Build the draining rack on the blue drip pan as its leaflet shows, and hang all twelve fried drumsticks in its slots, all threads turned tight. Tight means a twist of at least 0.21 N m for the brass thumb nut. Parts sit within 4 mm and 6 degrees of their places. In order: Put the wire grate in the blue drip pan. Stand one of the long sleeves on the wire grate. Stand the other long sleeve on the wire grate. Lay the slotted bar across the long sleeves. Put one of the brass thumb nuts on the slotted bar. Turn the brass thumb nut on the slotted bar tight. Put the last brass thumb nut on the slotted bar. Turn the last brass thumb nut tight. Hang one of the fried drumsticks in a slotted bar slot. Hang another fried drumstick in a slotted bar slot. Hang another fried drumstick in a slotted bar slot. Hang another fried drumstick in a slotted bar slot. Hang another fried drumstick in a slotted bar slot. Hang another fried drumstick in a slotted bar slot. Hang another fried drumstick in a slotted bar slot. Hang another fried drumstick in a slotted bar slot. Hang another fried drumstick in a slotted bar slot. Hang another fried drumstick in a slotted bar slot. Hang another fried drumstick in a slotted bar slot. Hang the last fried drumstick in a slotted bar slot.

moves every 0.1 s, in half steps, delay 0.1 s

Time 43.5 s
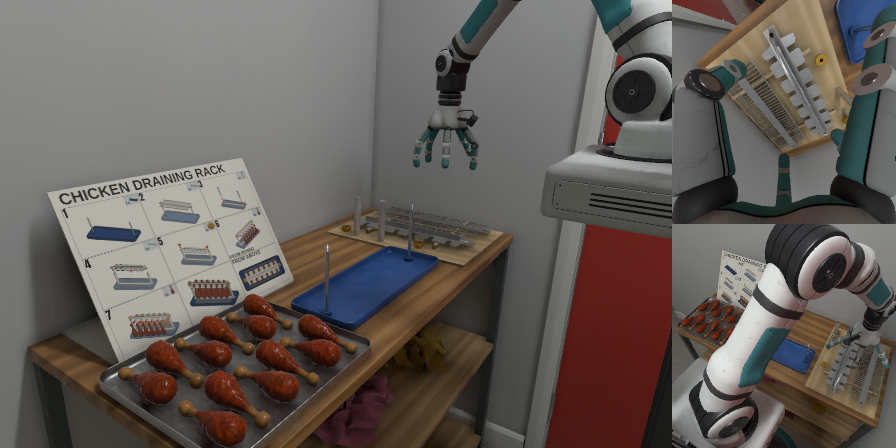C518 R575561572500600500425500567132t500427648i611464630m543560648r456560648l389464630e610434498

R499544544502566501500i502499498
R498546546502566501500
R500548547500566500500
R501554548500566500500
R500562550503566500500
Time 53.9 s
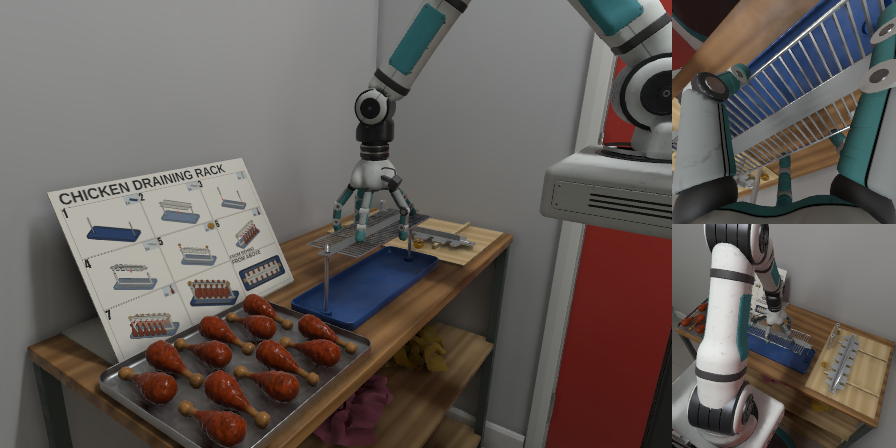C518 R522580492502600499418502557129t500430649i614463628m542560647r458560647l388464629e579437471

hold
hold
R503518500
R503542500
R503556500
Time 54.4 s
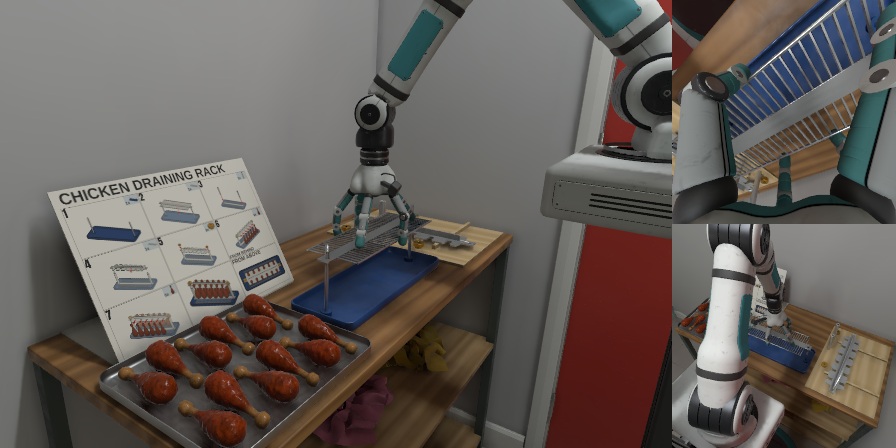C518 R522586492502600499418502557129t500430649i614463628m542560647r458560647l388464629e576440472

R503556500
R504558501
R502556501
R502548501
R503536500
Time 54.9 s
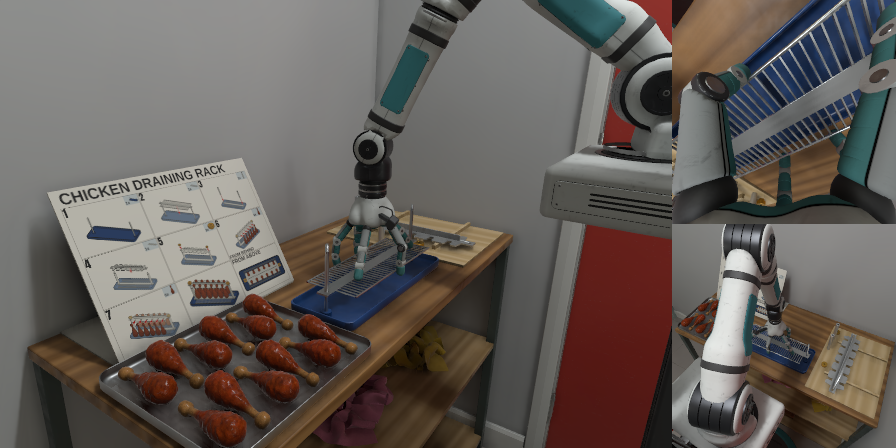C518 R521602493502600499418502557129t500430649i614463628m542560647r458560647l388464629e567450475

R503518500
hold
hold
R503500500t500512501m497492501r504492501
Rt500504500m499497500r501497500
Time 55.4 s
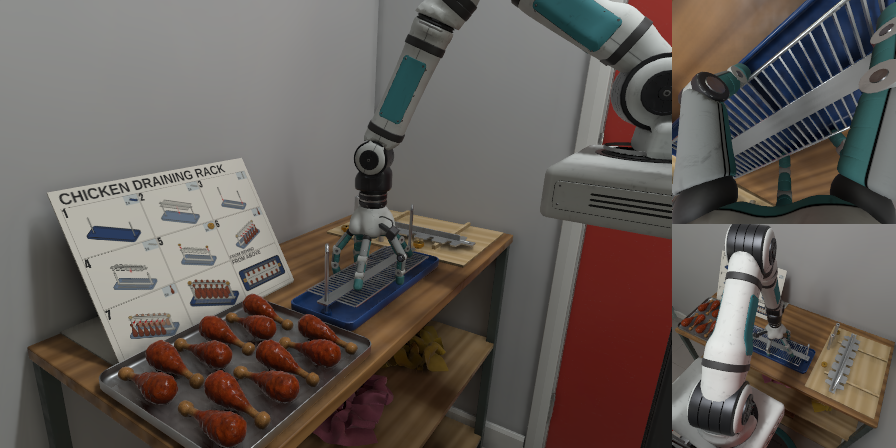C518 R521605492501600500418501557129t500429649i614463628m542560647r458560647l388464629e566452476

Rt500499500m500501500r500501500
Rr499501500
Rm501501500
Rt500499500r499501500
Rt500497500m503503500r498503500
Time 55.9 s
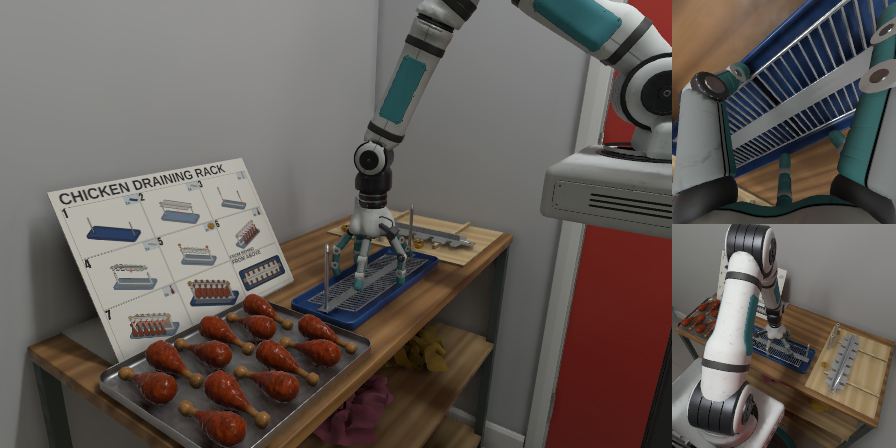C518 R521605492501600500418501557131t500428649i614463628m542561647r457561647l388464629e566452476

Rt500496500m504504500r497504500
Rm504505500r497504500
Rm503503500r499502500
Rm502502500r500500501
Rr500499500
R503498500
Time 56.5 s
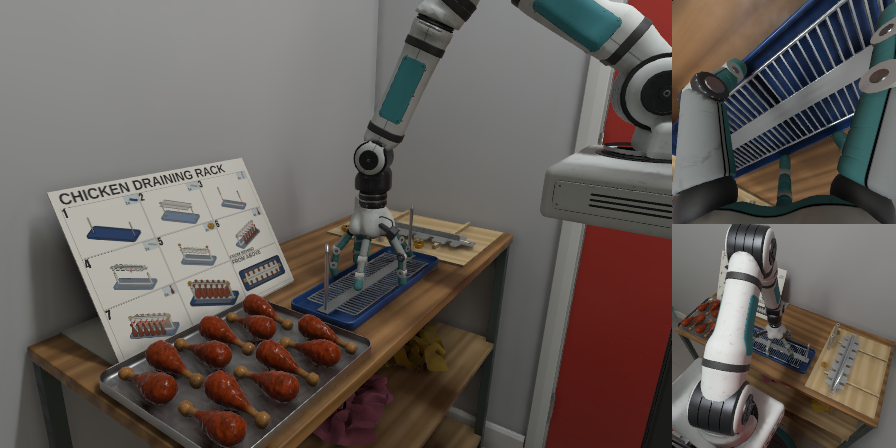C518 R522605492502600500418502557141t500424649i614463628m546566647r455565647l388464629e566452476

Rm499498500
R502496501m498498500
R502484501
R503470500t500499500
R504456501t500498499i500500501m501499500
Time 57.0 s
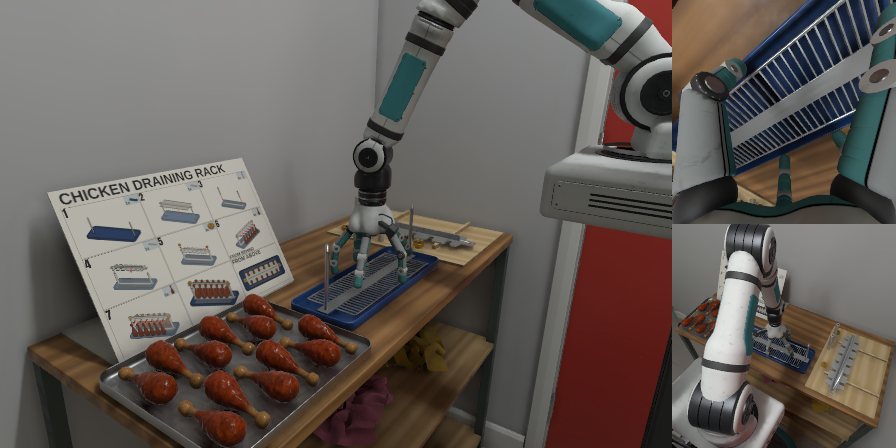C518 R522601492502600499418502557140t500424649i614463628m545565647r455564647l388464629e568450475

R504450501t500498498r499500499l499500500
R503458500t500498498
R502470501m501500500
R502484501r499500500
hold
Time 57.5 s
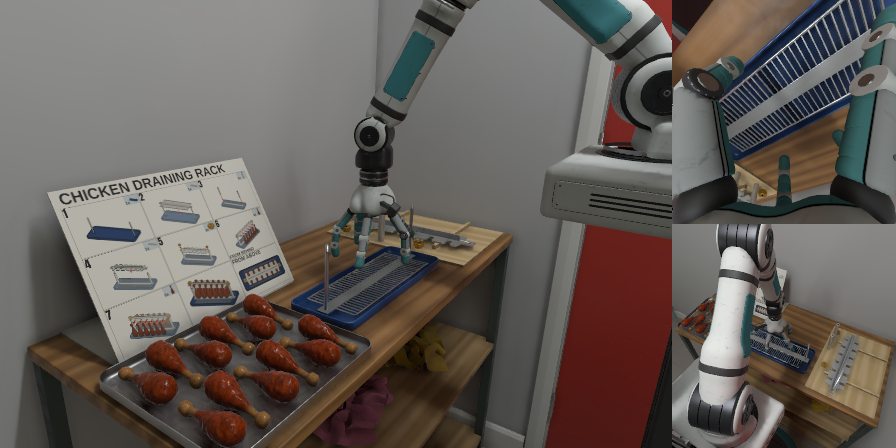C518 R522592493502600499418502557142t500421647i612464630m546564647r454564646l387464629e572444473

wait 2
Rt500498500i498501502m501501500r499501500l504501503
Rt500494500i489503508m503504500r497504500l512504509
Rt500492500i480506513m505507500r495507500l521506514
Rt500493500i478507513m505507500r495507500l522507513
Rt500494500m504505500l517505509
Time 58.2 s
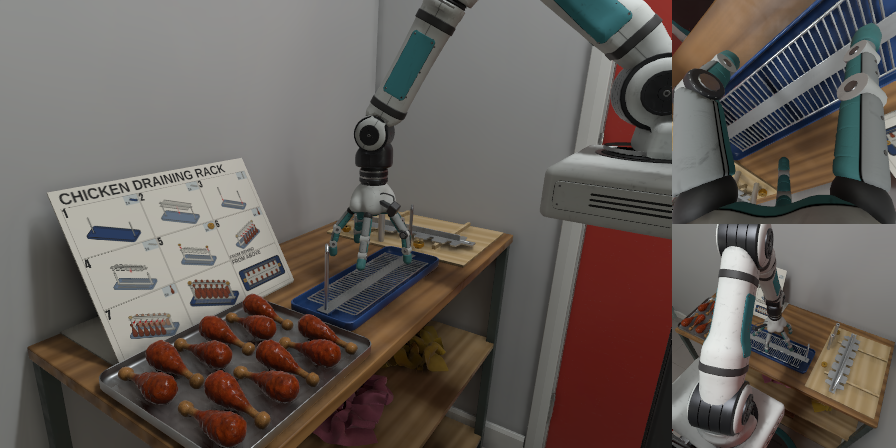C518 R522592492502600499418502557158t500413647i590470646m552571647r448572646l408470643e572444473

Ri492503502
Ri498501500l504501502
hold
R503496502t500502500i498501500m499498500r501498500l503501501
R505492516t500506500i495502500m497496500r503495500l506502500
R509488532t500509500i492503500m495493500r505493500l509503500
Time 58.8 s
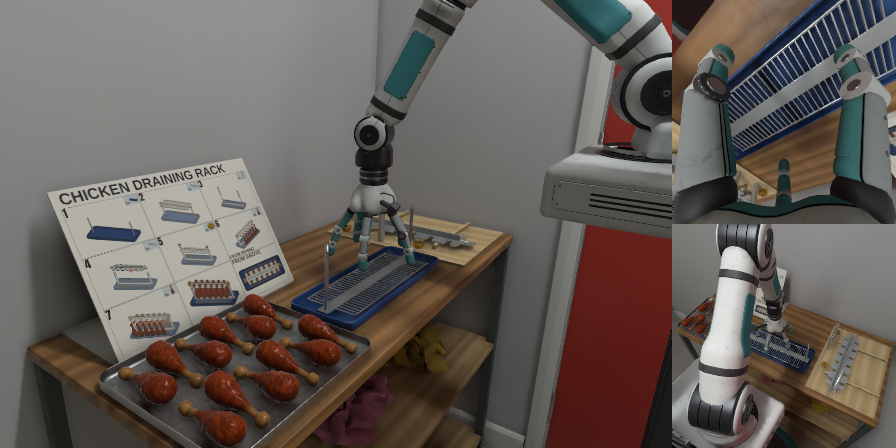C518 R522592493502600499418502557158t500411647i584473647m552572647r448571647l415472647e573444474

R508486539t500510500i490503500m494492500r506492500l510503500
R510484540t500509500i490503500m494491500r506492500l510503500
R510484540502500501500t500507500i490503500m493491500r507491500l510503500
R510486540t500506500i490503500m493491500r507491500l511504500
R511486538t500506500i489503500m493491500r507491500l511504500
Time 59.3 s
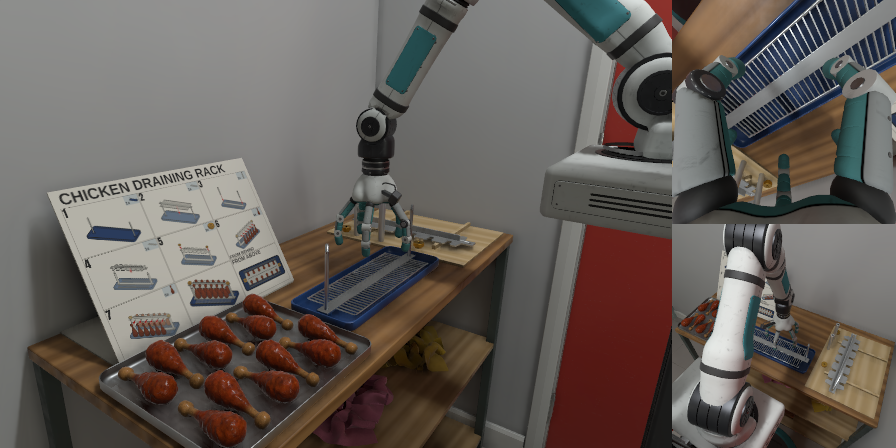C518 R524588505501600500418501557129t500426647i569478647m542558647r458557647l432478647e576443478

R512484541t500506500i489503500m493491500r507491500l511504500
R510484540t500507500i489504500m493491500r507491500l511503500
R510484540t500508500i489504500m493491500r507491500l511503500
R510486540t500508500i489504500m493491500r507490500l511504500
R510486540t500509500i489504500m493490500r507490500l511504500
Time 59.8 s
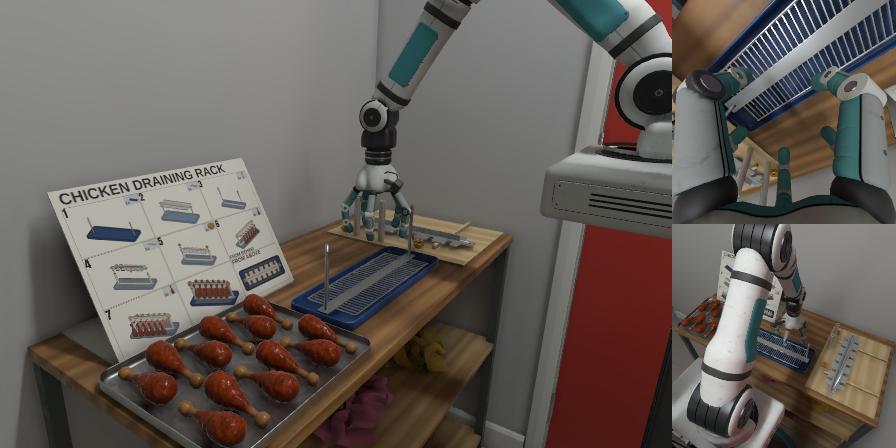C518 R526584516501600500418501557099t500437647i553483647m532545647r468544647l448483647e579442483

R510484540t500509500i489504500m493490500r507490500l511504500
R510484540t500509500i488504500m493490500r507490500l512504500
R510486540t500509500i488504500m493490500r507490500l512504500
R511486538500502503500t500510500i488504500m493490500r507490500l512504500
R513484540t500511500i488503500m493490500r507490500l512504500
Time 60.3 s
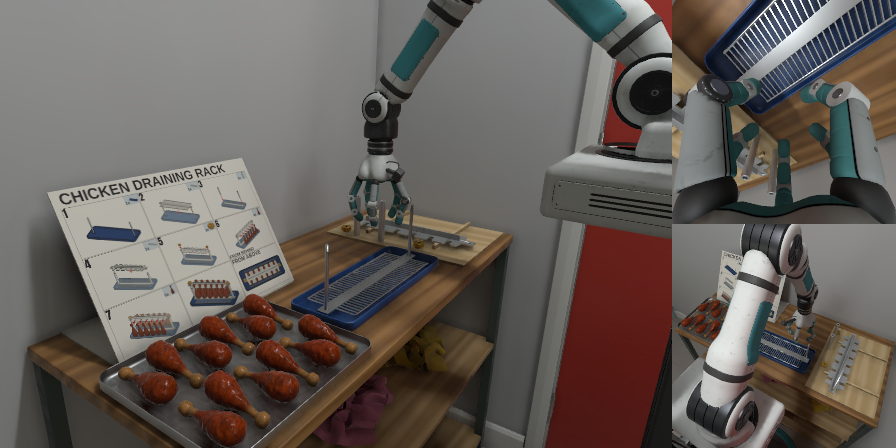C518 R528581526501600500418501557070t500449647i538488647m523532647r477531647l463488647e582442487

R510484540500500500500t500511500i488503500m493490500r507490500l512504500
R510486540t500512500i494502500m496495500r504495500l506502500
R510486540t500511499i494502499m496495499r504495499l505502499
R510484540t500512499
R511484538i497501500
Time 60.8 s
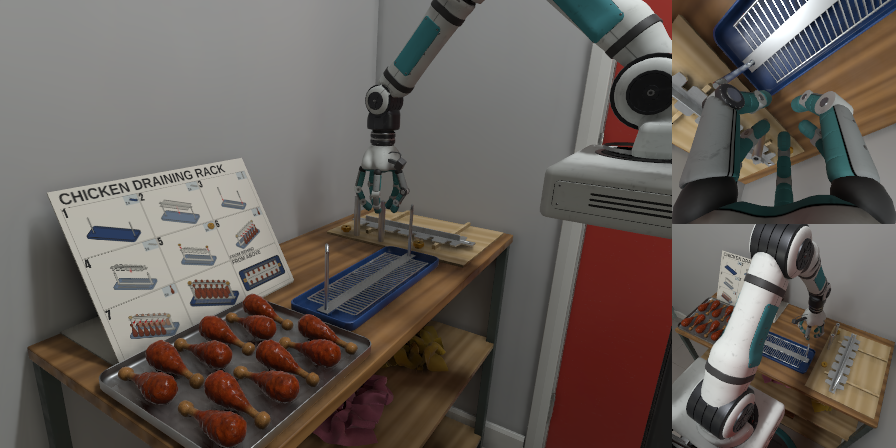C518 R530577538501600500418501558040t500468647i525492647m515521647r485521647l475492647e585442491

R510486540t500502499i495502498m497495498r503495498l506502498
R510486540t500500501i499500500m500499500r500500501l501500500
R510486540t500503500r500501500
R511486538500500503500t500502500i498501500m499499500r501499500l501500500
R510490540t500506498i492503497m495494497r505494497l508502497
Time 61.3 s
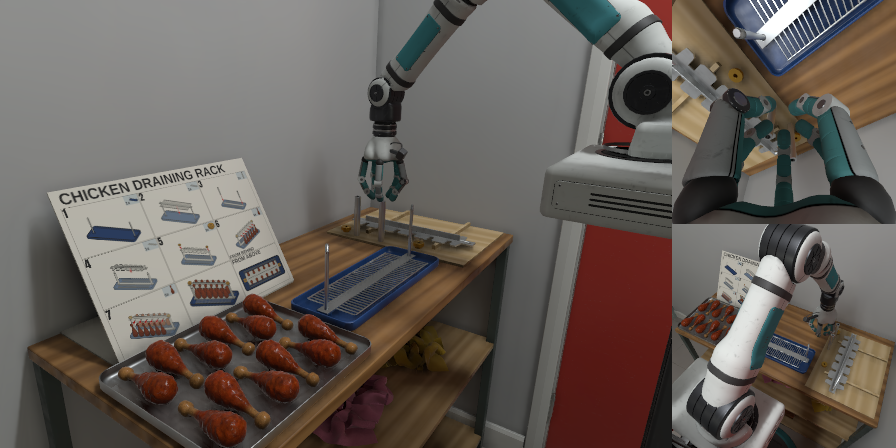C518 R532574548501600500418501558034t500473647i522492646m514519646r486519646l478493646e587444495

R510496540t500502500i501500500m500501500r499501500l499500500
R509504542t500502499i499500499m499499499r501499499l501500499
R508512539t500500501i505498502m503504502r497504502l495498502
R508518533
R508518526
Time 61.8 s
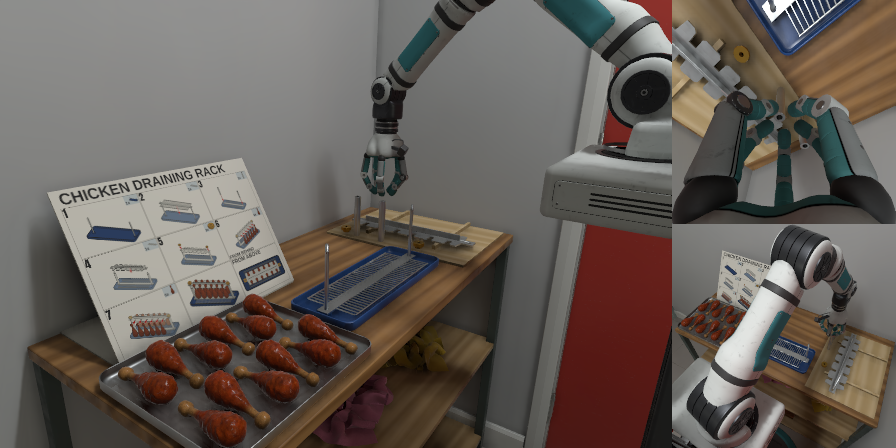C518 R534576560500600499418500558031t500476646i522493646m513519646r487519646l478493646e587449501

R505512514
hold
R503498500
hold
hold
hold
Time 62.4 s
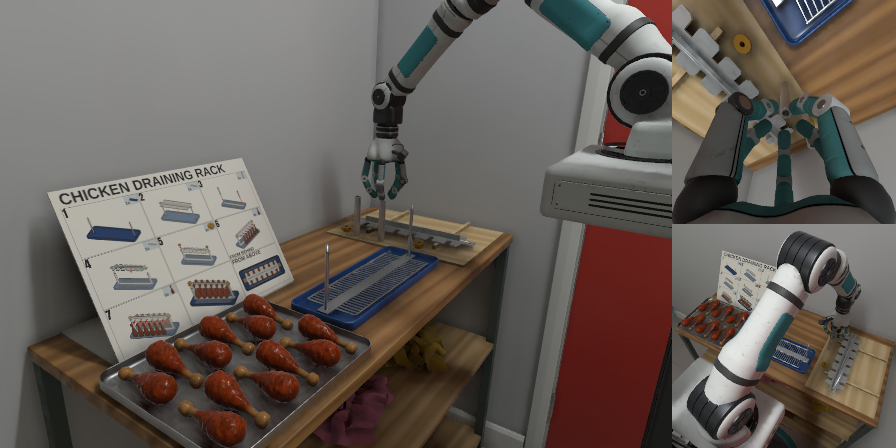C518 R534577562500600500418500558033t500476646i523492647m514520647r486520647l477492646e587450503

hold
R501498498
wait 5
R500516497
R498534496
R500538497
R501532498
R503516500
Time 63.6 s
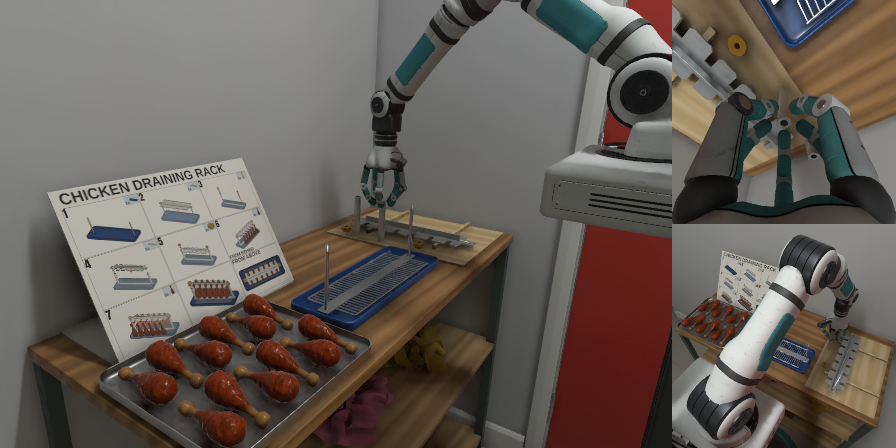C518 R534584561500600500418500558033t500476646i523492647m514520647r486520647l477492646e584454505

R503504500
hold
hold
Rt500503500i497501500m498497500r502497500l503501500
Rt500505500i496502500m497496500r503496500l504502500
Ri495502500m497496500r503495500l504502500
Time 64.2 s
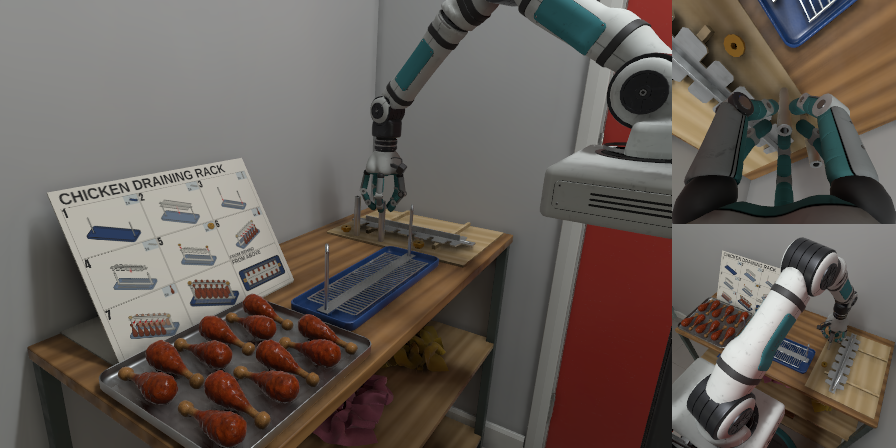C518 R534586561500600500418500558028t500478646i521493647m513518647r487518647l479493647e584454505

Rt500505500i495502500m497496500r503495500l505502500
Rt500505500i495501500m497496500r503495500l505501500
Rt500505500i495501500m497496500r503495500l505501500
Rt500505500i495502500m497495500r504495500l505502500
Rt500501500i495502500m497495500r501499499l505502500
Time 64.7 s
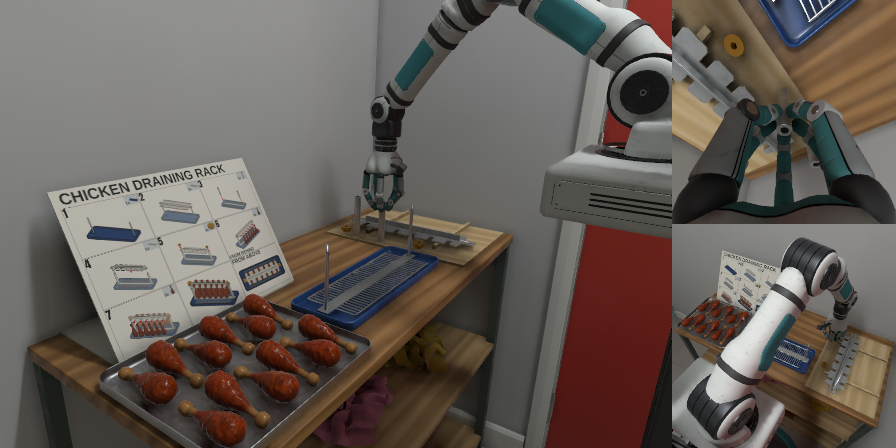C518 R534586561500600500418500558016t500484647i515495647m509513647r491513648l484495647e584454505

Rt500500499i499500500m500499500l505502500
Rt500504498i495502497m497496497r504495497l504501498
Rt500508496i491503494m494492494r507490494l508503494
Rt500511495i485505491m491487491r510486492l513504491
Rt500511494i485505491m491487491r509486491l514505491
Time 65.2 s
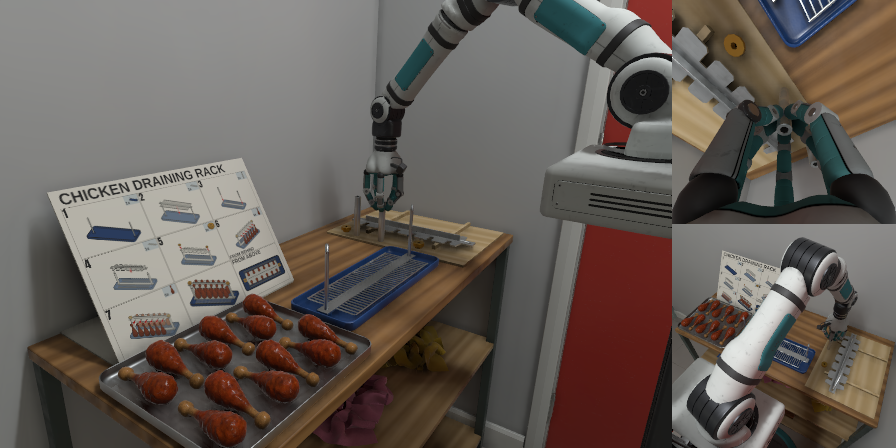C518 R534586561500600500418500558013t500485647i514495647m508512647r492512647l487496647e584454505

Rl513504492
R501486498
R501466498t500510495
R499448492
R491438478
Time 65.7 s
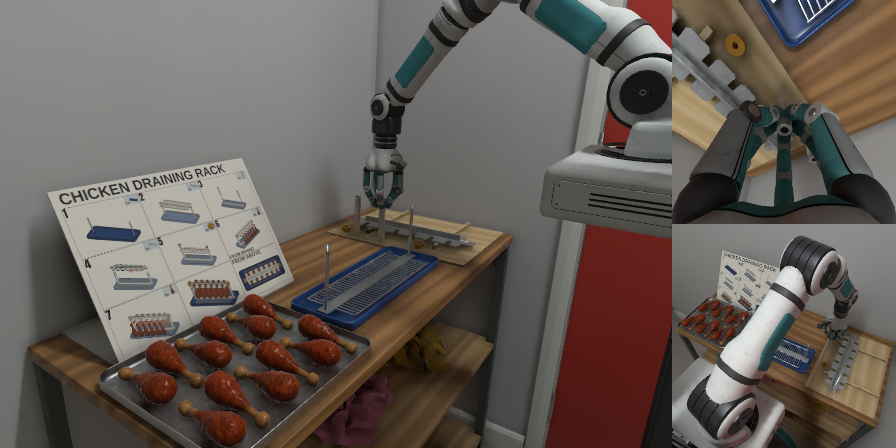C518 R534580561500600500418500558012t500485647i514495647m508512647r492511647l487495646e586451503

R479440452500490500500
R468448419500474500500
R464456395500462500500m493487492r508487492l512506493
R462462387500454500500
R462468387498450499500
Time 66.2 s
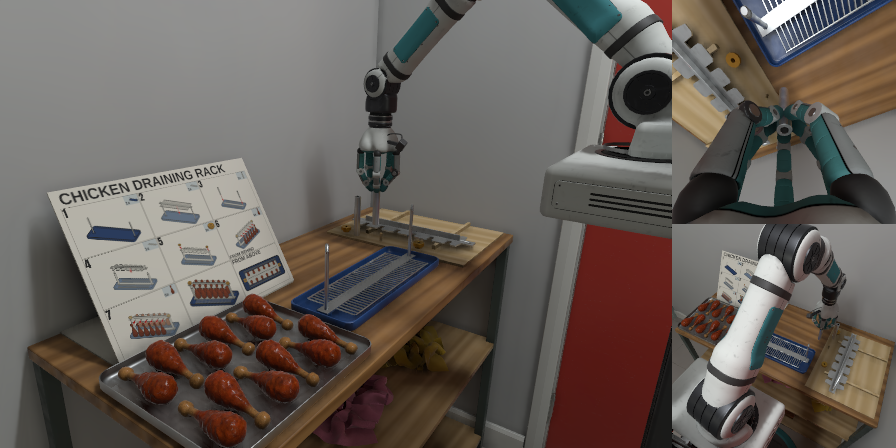C518 R526567541500600500408499539012t500485647i514495647m508512647r492511647l487495646e587439488

R462468387498450499500
R464468388500450500500
R464468388499450502500
R462468387497450500500
R462468387498450499500
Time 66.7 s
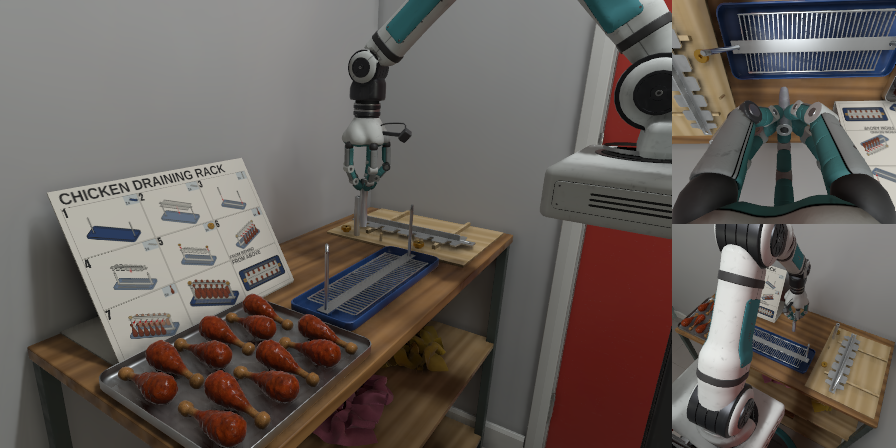C518 R516559510500600500400500491012t500485647i514495647m508512647r492511647l487496646e587432472

R464468388500450500500
R464468388499450502500
R464468388497450500500
R464468388497452500500
R463468392499452502500
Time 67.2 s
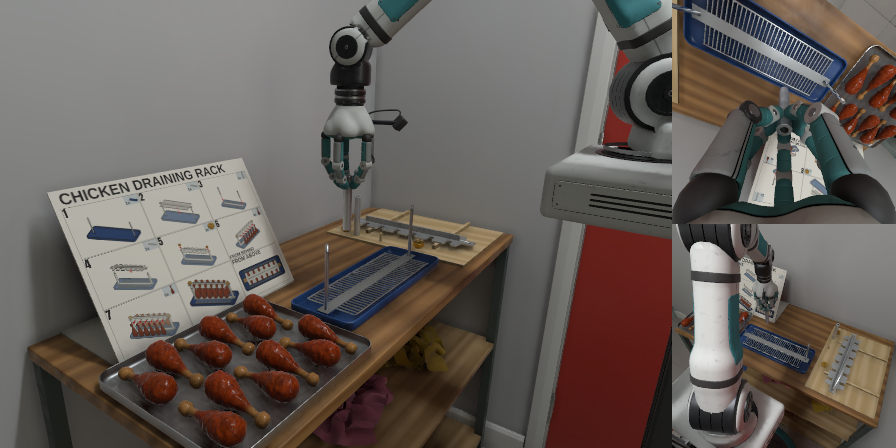C518 R505551478500600500416500446012t500485647i514495647m508512647r492511647l487496646e587430459

R467470398500454500500
R475482416498464499500
R484500445497476500500
R490508473499486502500
R500504490
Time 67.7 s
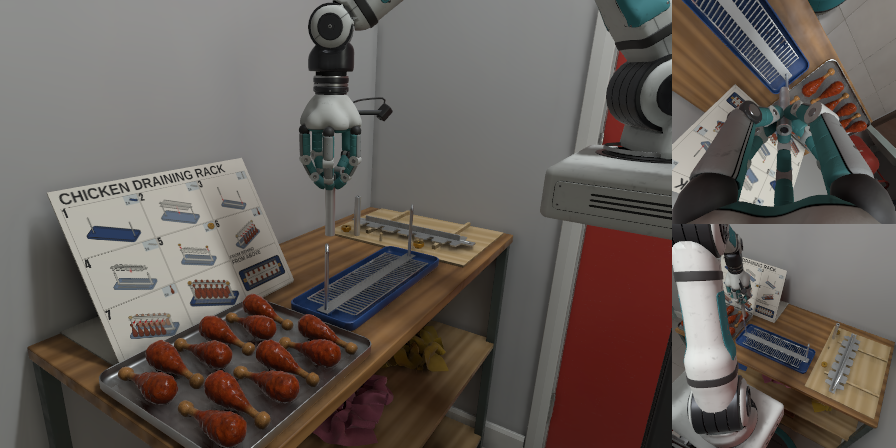C518 R497547456500600500439500421012t500485647i514495647m508512647r492511647l487496646e584431452

hold
R504498501
Rt500511494m494486492r507487492l513505492
hold
hold
R502506501
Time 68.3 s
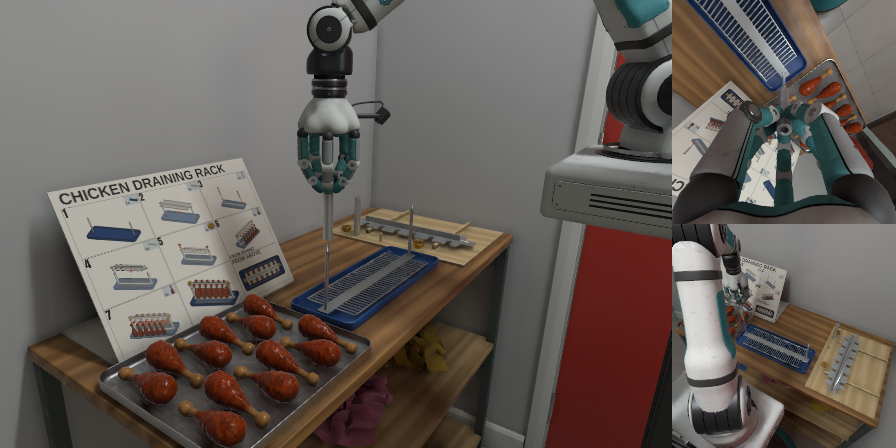C518 R497548455500600500439500421012t500485647i514495647m508511647r492511647l487496646e584431452

R500516503
R502518501
R503512502
R504512501
R503512500
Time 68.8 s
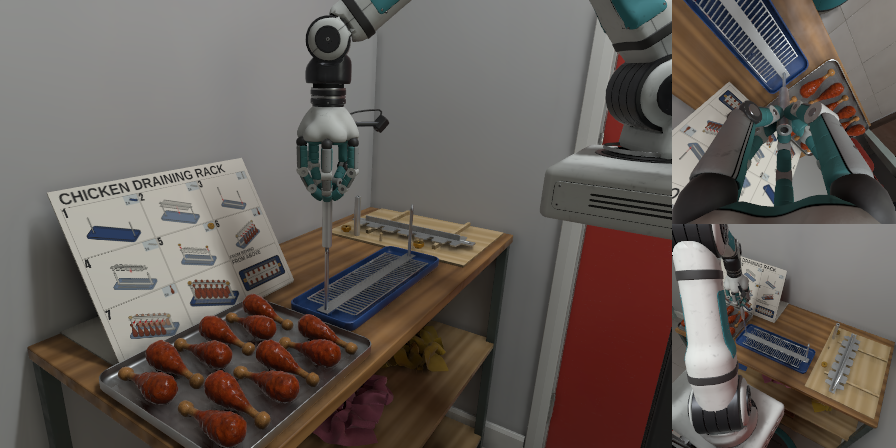C518 R497552456500600500439500421012t500485647i514495647m508511647r492511647l487496646e582432453

R503512500
R503510500
R504506501
hold
R502498501
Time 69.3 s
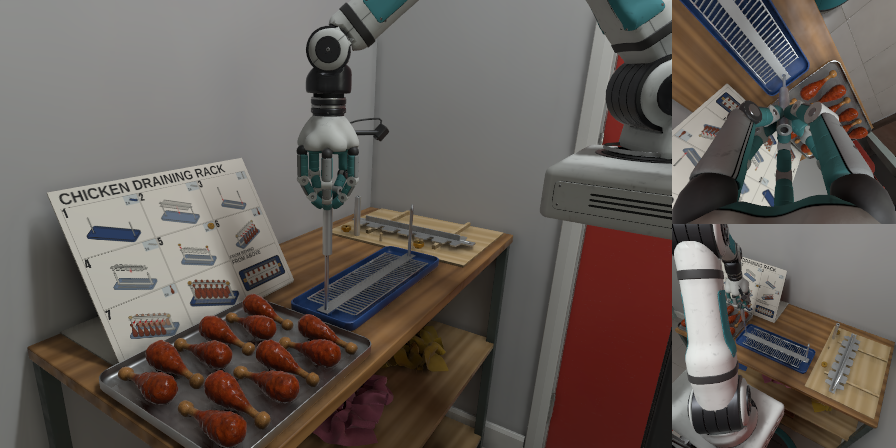C518 R497555456500600500439500421012t500485647i514495647m508511647r492511647l487496646e581433453

hold
R502500501
R503514500
R503532500
R503546500
R502552501
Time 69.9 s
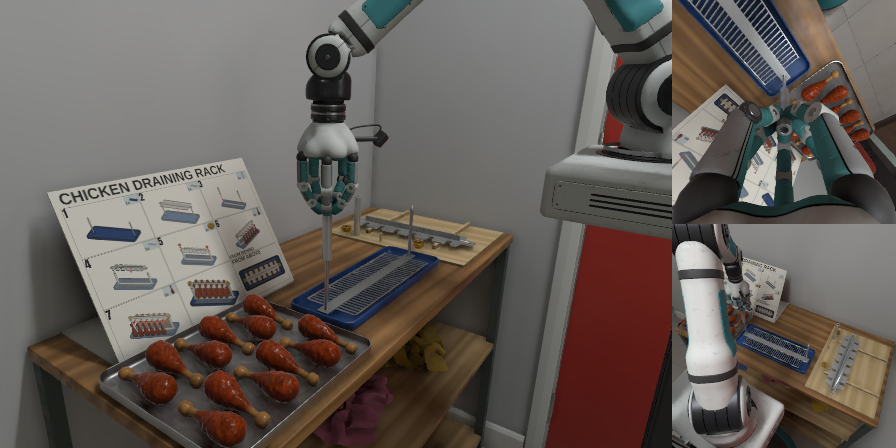C518 R497560456500600500439500421012t500485647i514495647m508511647r492511647l487496646e577436453

R503554500
R503554500
R503554500
R504554501
R504546501
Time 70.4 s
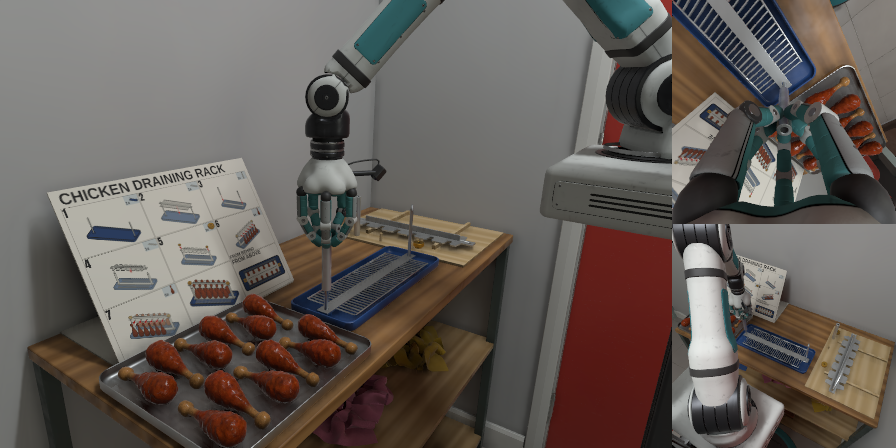C518 R497576456500600500439500421012t500485647i514495647m508511647r492511647l487495646e569443453

R502536501
R502518501
R503504500i485506491r506487493
hold
hold
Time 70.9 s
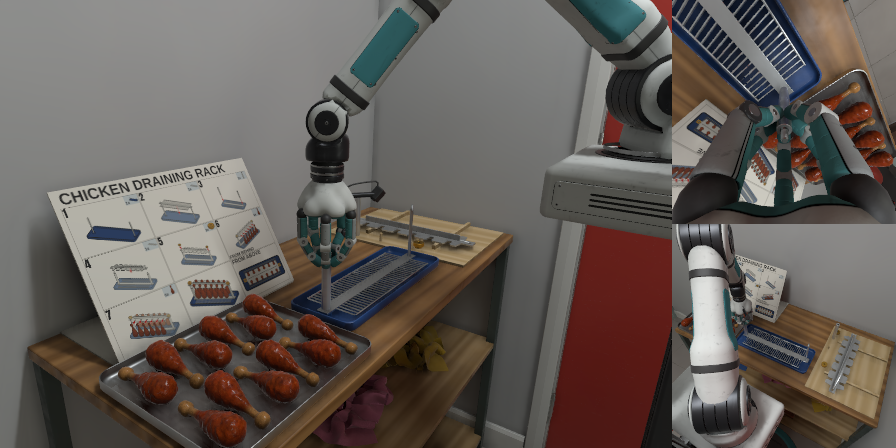C518 R497583456500600500439500421012t500485647i514495647m508511647r492511647l487495646e567446453

Rt500508496i489505494m495490494r505490495l510504494
Rt500503499i496502498m498496498r502497498l503501498
Rt500499500i500499500m501500500r500501500l499500500
R503496500i501500500m501500500
Rm501501500r499500500
Rt500499499i501500499r499500499l499500499
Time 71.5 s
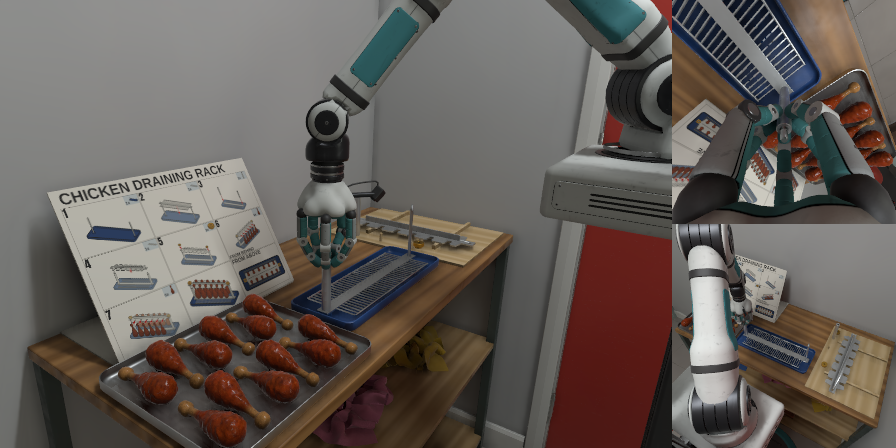C518 R497583456500600500439500421016t500484647i516495648m510513648r491512648l486495647e567445453

Rt500497499i502499499m502502499r498502499l497499499
Rt500493499i506498499m504505499r495507499l493498500
Rt500492500i508498499m505507499r494508499l492498500
Rt500495500i506498500r496506500
Rm502503500
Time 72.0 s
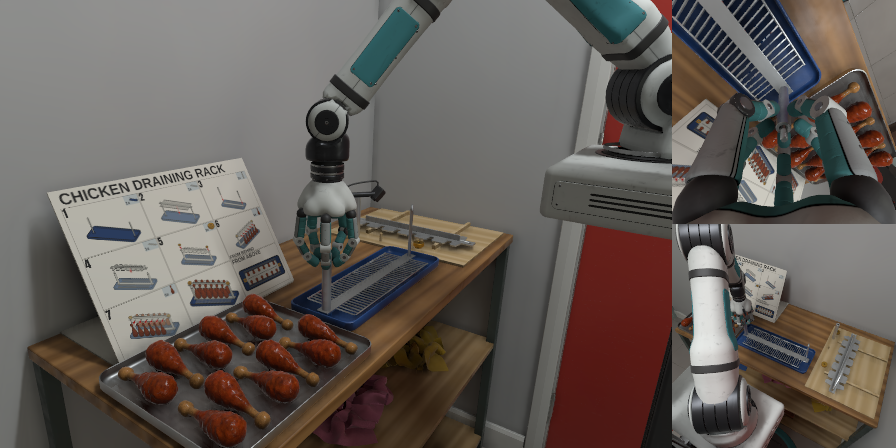C518 R497583456500600500439500421031t500476646i522493646m514519646r486519646l479493646e567445453

hold
R502494501
R503476502
R503452502
R505430506
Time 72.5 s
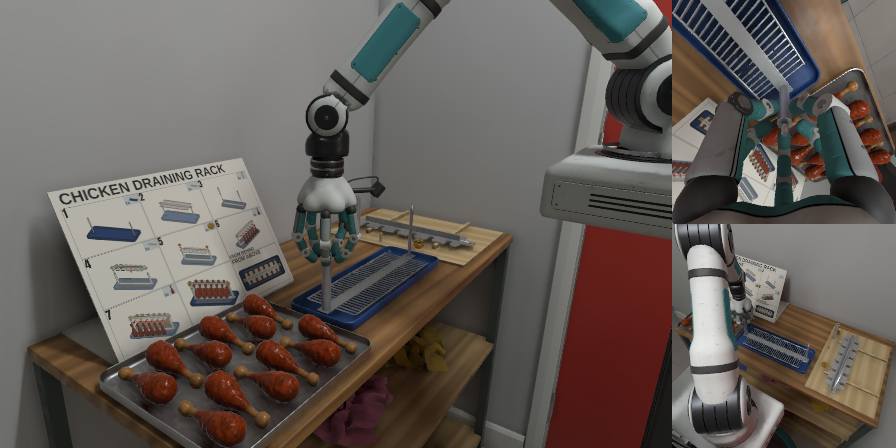C518 R497578456500600500439500421033t500476646i523492646m515520646r486520647l477493646e570443453

R507420520
R513446560
R520482597500502500500
R524500615
R525504616500502500500
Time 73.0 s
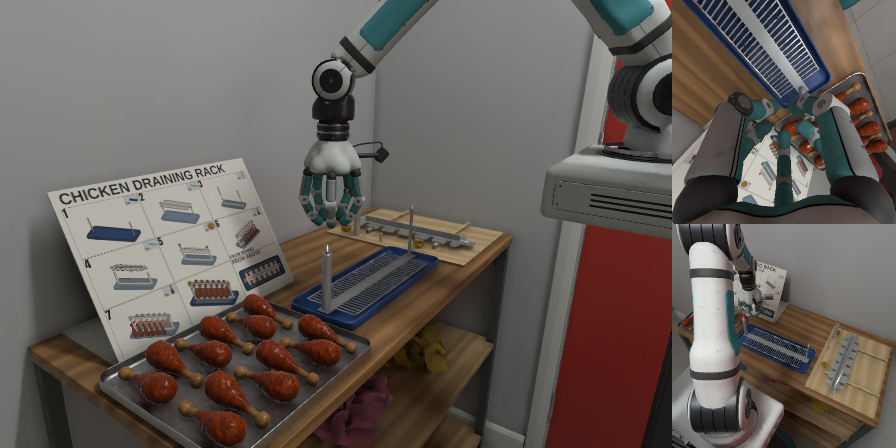C518 R500567475500600500438500421033t500476646i523492646m515520646r486520647l477493646e576437461

R526504615
R525504614501502498500
R525502614
R524502615502502501500
R524504615502504501500
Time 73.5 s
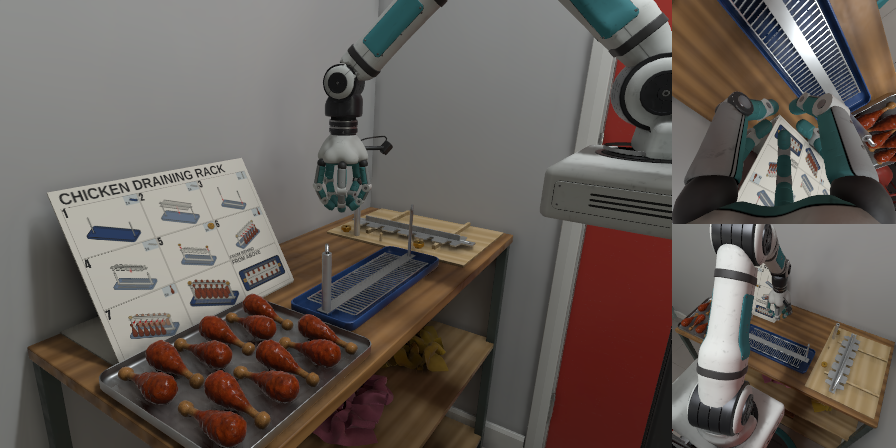C518 R506569506500600499437500422033t500476646i523492646m515520646r486520647l477493646e578440475

R524504615
R525504614
R525502614500502500500
R525504614
R524504615502502501500
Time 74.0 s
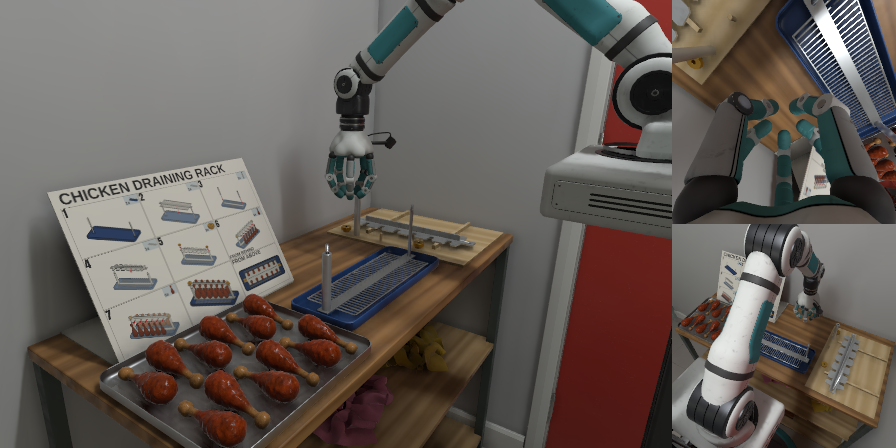C518 R512570538500600499435499424033t500476646i523492646m515520646r486520647l477493646e578447490

R524504615
R523504612503502500500
R522514604
R520524590500502500500
R515528564
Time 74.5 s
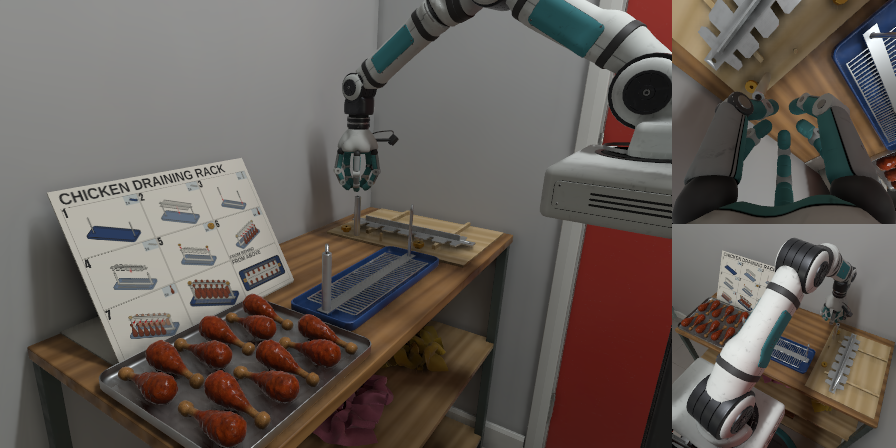C518 R517574568500600499434500425033t500476646i523492646m515520646r486520647l477493646e579460505

R508524539
R505514516
hold
R501498498
hold
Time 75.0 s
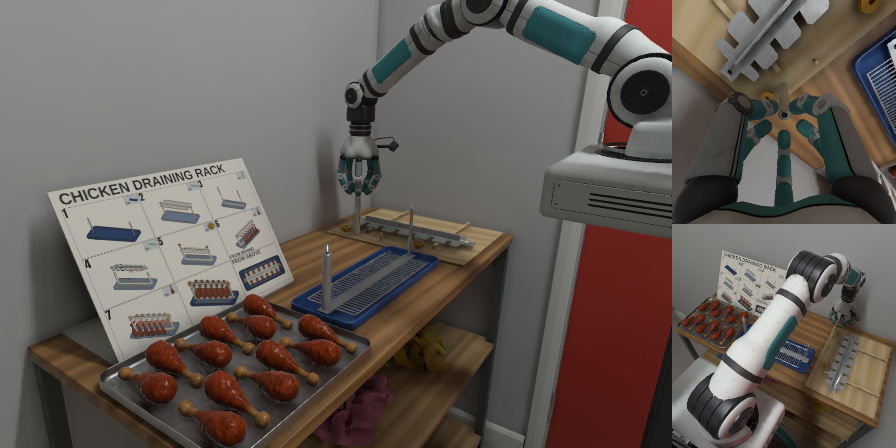C518 R518578573500600499434500425033t500476646i523492646m515520646r486520647l477493646e579465508

hold
hold
R501498498
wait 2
R501516498
R503532500
R503536500
R503530500502500501500
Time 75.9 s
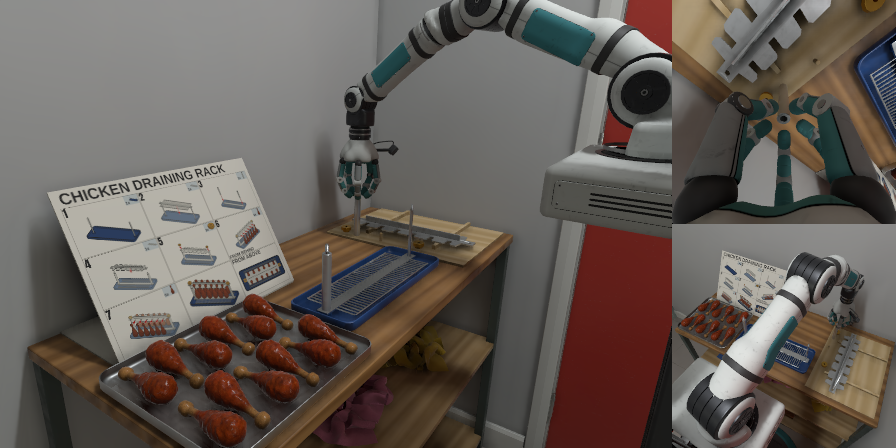C518 R518582573500600499434500425033t500476646i523492646m515520646r486520647l477493646e577468509

R502516497
R501504498
hold
R503498500
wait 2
Rt500503500i497501500m498498500r502497500l502501500
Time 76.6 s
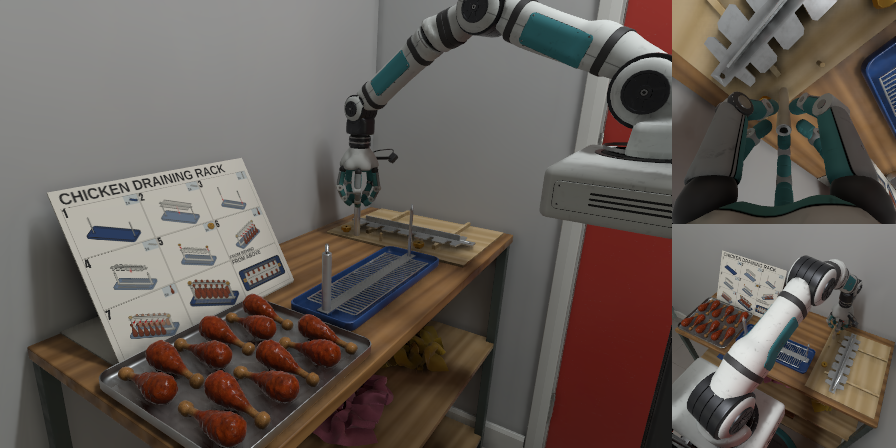C518 R518586573500600500434500425032t500476646i523492646m514519646r486519647l477493646e577469510

Rt500504500i496502500m497497500r503496500l504501500
Rt500504500i496502500m497497500r503496500
Rt500504500i495502500m497496500r503495500l504501500
Rt500504500i495502500m498496500r503495500l504501500
Rt500504500i495501500m498496500r503495500l504501500
Rt500504500i495502500m497496500r504495499l504501500
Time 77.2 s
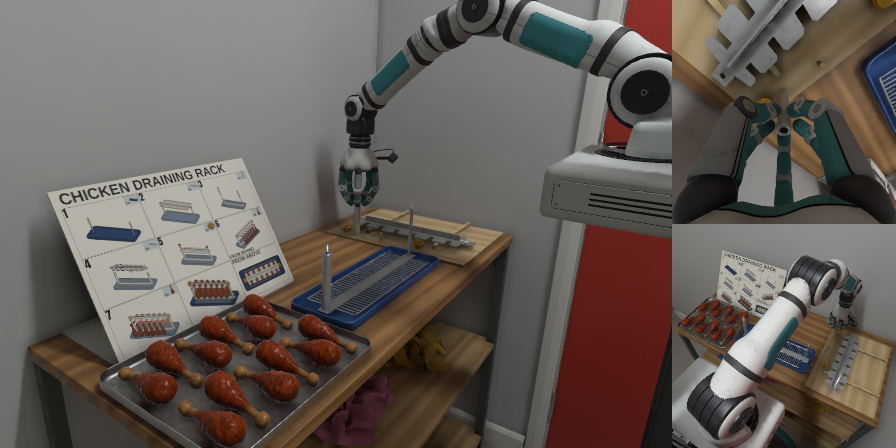C518 R518586573500600500434500425020t500482646i517495647m511515646r490514647l482494646e577469510

Rt500504500i495502500m497496500r504495499l504502500
Rt500499500i499500500m497496500r501499499l504502500
Rt500499500m498498500l505502500
Rt500504498i494502497m497497498r504495497l504501498
Rt500508496i488504494m494492494r507490494l509503494
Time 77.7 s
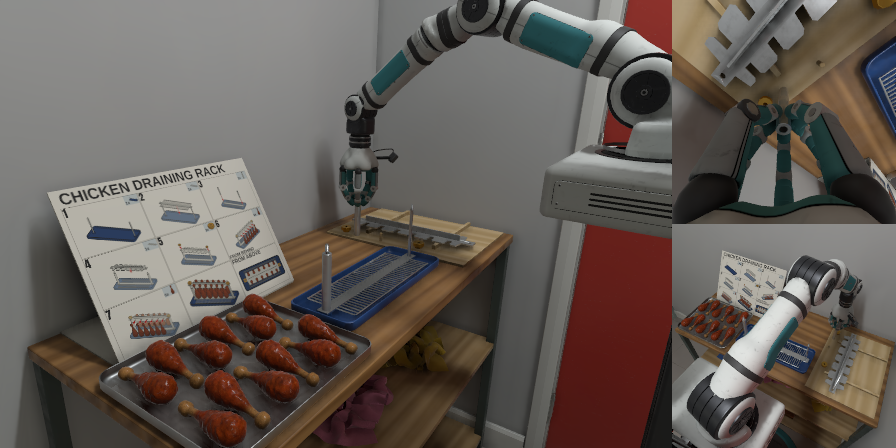C518 R518586573500600500434500425016t500483647i515495648m509512648r491512647l486495648e577469510

Rt500510495i485505492m492490492r509488492l511504492
Rr509488492
Rm494490493l512504493
Rr509488492
R501486498t500509496r509487492
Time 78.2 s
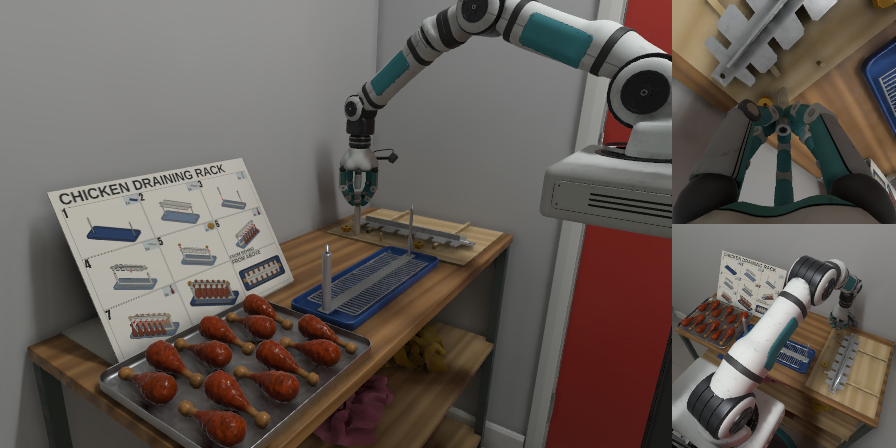C518 R518586573500600500434500425012t500485646i513495647m507511646r492511647l486495646e577469510

R501466498
R506446492
R517436478
R531432456500488500500t500510494i486506491r509486490l513505492
R546432429500466500500m493490493
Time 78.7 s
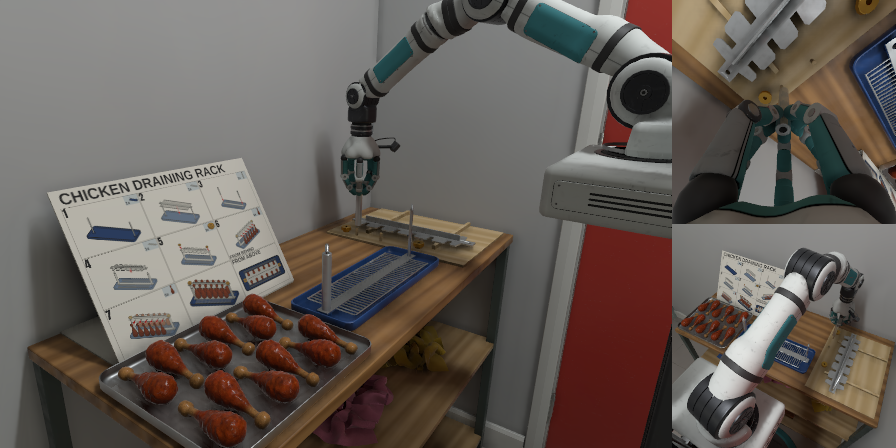C518 R520574570500600500435500424012t500485647i513495647m507511646r492511647l486495646e581456504

R558432413500448500500
R561436408498438499500t500510495
R564438408498436499500
R564440408498434499500
R560440410498434499500
